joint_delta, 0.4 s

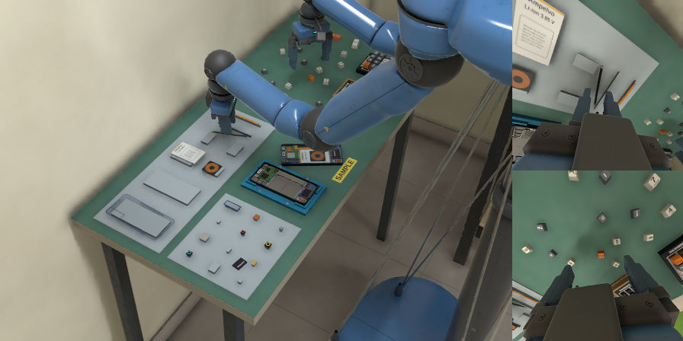R joints 2 26 78 0 -104 28, 590 -235 967, 0 0 -100, -50 -87 0, 94. L joints -8 29 68 9 -91 32, 620 103 942, 7 -17 -98, 39 -90 19, 27. Torso joints 794. Base. Camera -253 1144 2128, 42 -57 -71, -80 -60 0

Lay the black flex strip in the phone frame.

R500500501500500500500 L456554401407491549500 B500500500
